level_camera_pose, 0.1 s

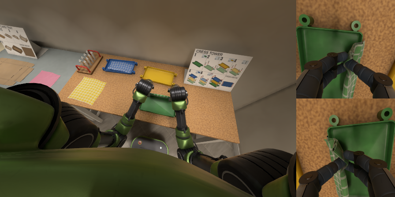R 178 671 350, 2 100 9, -24 9 -97, 0, tips 0 -7 144, 12 5 146, -12 4 147. L 0 670 393, 2 100 8, 22 -9 97, 0, tips 0 8 144, 12 -4 146, -12 -4 146. Base. Camera 775, 0 89 46, 100 0 0
R544668338502600509476509403000t500500500i500500500m500500500 L500668348502600508522491597000t500500500i500500500m500500500 B500500500

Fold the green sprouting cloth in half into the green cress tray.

R544668337502600509476509403000t500531479i500474485m500474484 Lt500470480i500526485m500526484
